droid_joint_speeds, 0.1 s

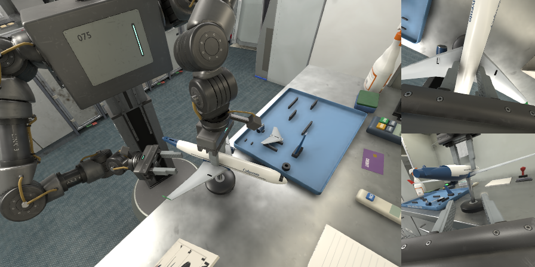R joints 36 30 -111 117 65 -8 -160, 424 -14 67, 74 66 16, 67 -74 0, 50. L joints 118 3 -128 96 -51 24 30, 528 73 134, 0 0 -100, 47 -89 0, 34. Torso joints 804. Base. Camera 807 -120 574, -61 33 -72, 57 81 -11

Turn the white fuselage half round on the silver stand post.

[0.00, 0.01, 0.00, 0.01, 0.00, 0.01, -0.01, 0.55, 0.03, -0.06, -0.09, -0.02, 0.09, 0.05, -0.73, 1.00, 0.000, 0.000, 0.000, 0.00]
